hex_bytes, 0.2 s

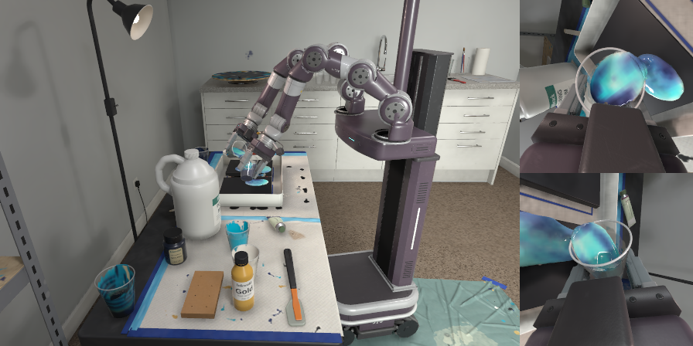R -128 532 1444, -54 71 -44, -73 -66 -16, 60. L -59 534 1226, -57 77 -27, 69 63 35, 63. Base. Camera 648, -1 41 91, 100 2 0

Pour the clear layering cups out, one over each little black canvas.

7968CF8957E27A67B55F88997348A38367AD82958B800800800
